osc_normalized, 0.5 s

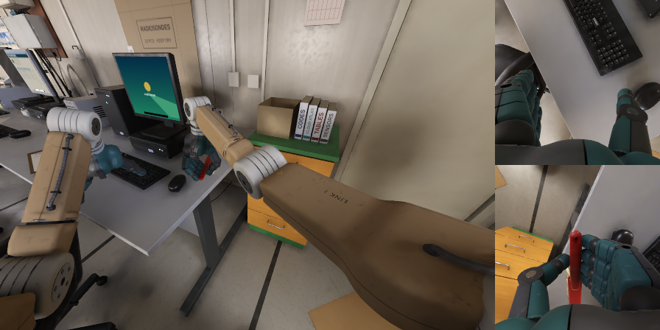R 750 -50 105, 10 7 -99, 35 93 10, 16, tips 0 -26 180, 43 16 183, 14 16 183, -14 16 183, -43 16 183. L 751 273 140, 42 19 -89, 30 -95 -7, 156, tips 0 97 180, 43 -93 183, 14 -93 183, -14 -93 183, -43 -93 183. Head -20 33. Camera 141 -29 515, 78 -29 -55, -34 -94 0

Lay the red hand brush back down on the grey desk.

[-0.001, 0.016, -0.186, -0.018, -0.019, -0.036, 0.98, 0.000, 0.000, 0.000, 0.000, 0.000, 0.000, 0.000, 0.000, 0.000, 0.000, 0.000, 0.000, 0.000, 0.000, 0.000, 0.001, -0.001, 0.000, 0.000, 0.000, 0.000, -1.00, 0.000, 0.000, 0.000, 0.000, 0.000, 0.000, 0.000, 0.000, 0.000, 0.000, 0.000, 0.000, 0.000, 0.000, 0.000, 0.000, 0.000]
